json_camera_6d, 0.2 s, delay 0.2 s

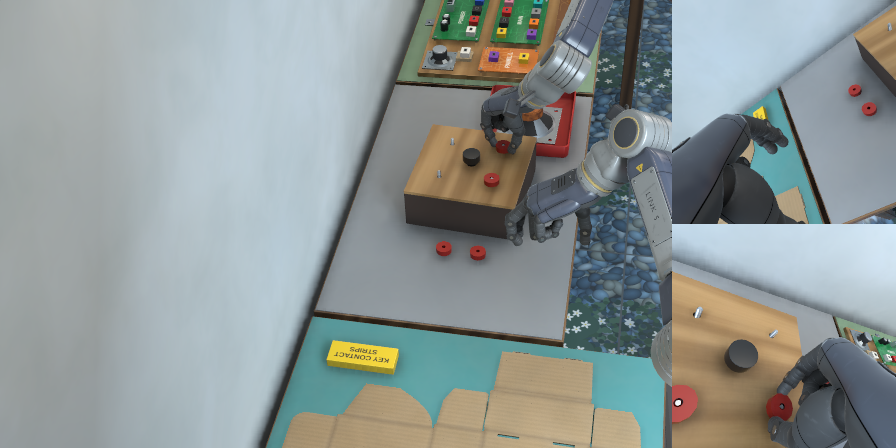R 304 -146 1881, 10 74 67, -70 -43 57, 11, tips 12 29 124, 16 65 125, 7 44 68, -10 41 60, -21 40 55. L 327 18 1560, 10 73 67, 98 4 -20, 84, tips 15 3 125, 24 -96 125, 7 -96 125, -10 -40 66, -21 -39 59. Base. Camera 1288, -10 -73 -67
{"right": {"position": [0.304, -0.146, 1.881], "rotation": [-0.708, 0.525, -0.473, -0.700, -0.428, 0.572], "gripper": 0.011, "thumb": [0.012, 0.029, 0.124], "index": [0.016, 0.065, 0.125], "middle": [0.007, 0.044, 0.068], "ring": [-0.010, 0.041, 0.060], "little": [-0.021, 0.040, 0.055]}, "left": {"position": [0.327, 0.018, 1.560], "rotation": [0.171, -0.680, 0.713, 0.980, 0.041, -0.196], "gripper": 0.084, "thumb": [0.015, 0.003, 0.125], "index": [0.024, -0.096, 0.125], "middle": [0.007, -0.096, 0.125], "ring": [-0.010, -0.040, 0.066], "little": [-0.021, -0.039, 0.059]}, "base": [0.000, 0.000, 0.000]}

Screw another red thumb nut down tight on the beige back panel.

{"right": {"position": [0.305, -0.146, 1.882], "rotation": [-0.957, 0.256, -0.134, -0.270, -0.627, 0.731], "gripper": 0.000, "thumb": [0.017, 0.039, 0.121], "index": [0.017, 0.055, 0.122], "middle": [0.007, 0.044, 0.064], "ring": [-0.010, 0.042, 0.057], "little": [-0.021, 0.041, 0.051]}, "left": {"position": [0.327, 0.018, 1.560], "rotation": [0.171, -0.680, 0.713, 0.980, 0.041, -0.196], "gripper": 0.084, "thumb": [0.015, 0.003, 0.124], "index": [0.024, -0.096, 0.125], "middle": [0.007, -0.096, 0.125], "ring": [-0.010, -0.040, 0.067], "little": [-0.021, -0.039, 0.060]}, "base": [0.000, 0.000, 0.000]}
